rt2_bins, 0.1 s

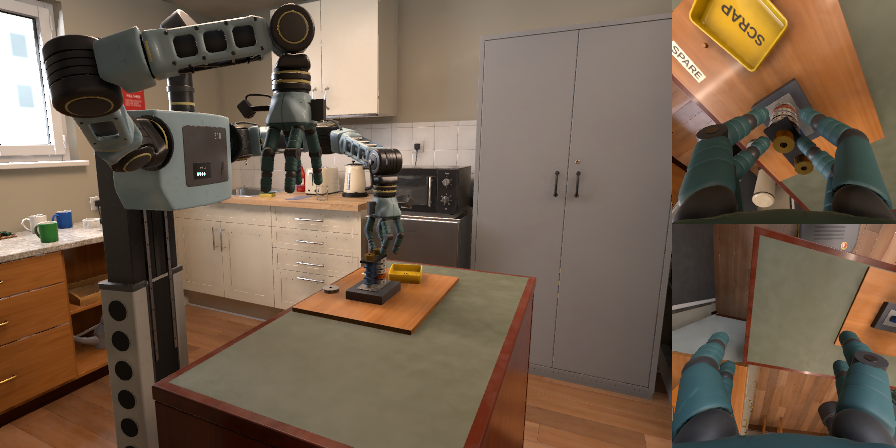R 481 -338 1200, 0 0 -100, 0 100 0, 112, tips 19 -66 131, 19 66 131, -19 66 131, -19 -66 131. L 549 116 991, -1 0 -100, 69 -72 -1, 31, tips 19 24 131, 19 -23 131, -19 -24 131, -19 23 131. Base. Camera 737 -995 1253, -27 95 -18, 96 27 -1

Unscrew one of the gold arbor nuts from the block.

0 128 128 128 128 128 128 0 128 128 128 128 128 128 128 128 128 128 128 128 129 125 128 128 128 85 185 128 128 128 128 128 128 128 128 128 128 128 128 128 128 128
